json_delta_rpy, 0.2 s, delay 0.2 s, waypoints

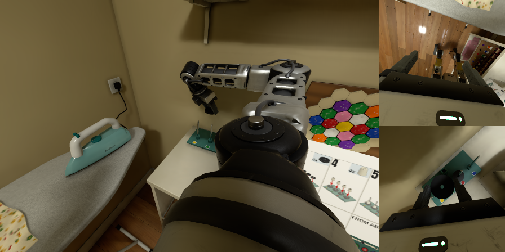R 223 -649 224, -29 -46 -84, -85 53 0, 56. L 340 148 309, 0 0 -100, 0 -100 0, 110. Base. Head -66 35. Camera 76 -80 537, 33 -74 -58, -91 -41 0

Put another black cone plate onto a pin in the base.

{"right": {"position": {"x": -9.1, "y": -4.1, "z": -55.0}, "rotation": {"roll": -0.1, "pitch": 0.3, "yaw": 0.0}, "grip": 0.42}, "left": {"position": {"x": 0.5, "y": 0.6, "z": 1.0}}, "base": {"forward": 0.2, "left": -0.2, "turn_left": 0.0}, "head": {"pan": 0.1, "tilt": 0.0}}
